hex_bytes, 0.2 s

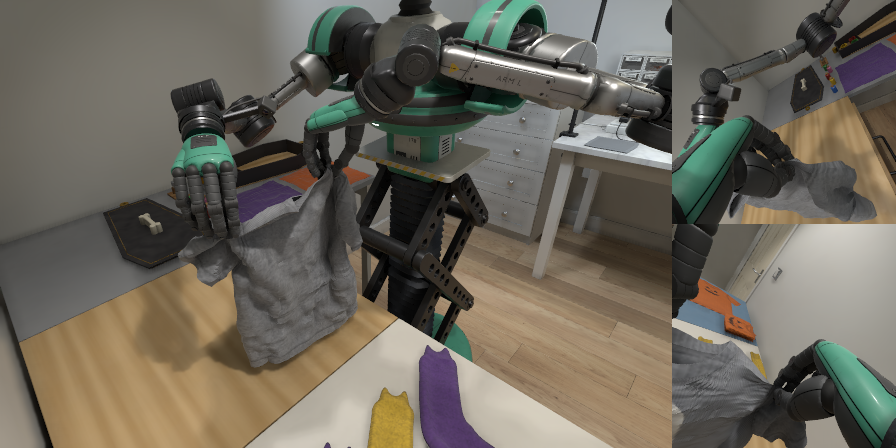R -156 258 453, 11 91 -39, 25 -40 -88, 0, tips 16 43 123, 21 57 126, 4 55 125, -12 50 122, -27 52 109. L -17 232 580, -15 98 9, 86 17 -47, 0, tips 16 -43 123, 22 -56 126, 4 -54 124, -12 -50 121, -28 -52 109. Base. Camera 1330, -2 50 87, 100 5 0

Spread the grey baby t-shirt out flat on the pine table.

8688C483C800800800FFF8008008008008008008008008008008008008008008007B98CE7C183F7F8824FFF800800800800800800800800800800800800800800800800800800
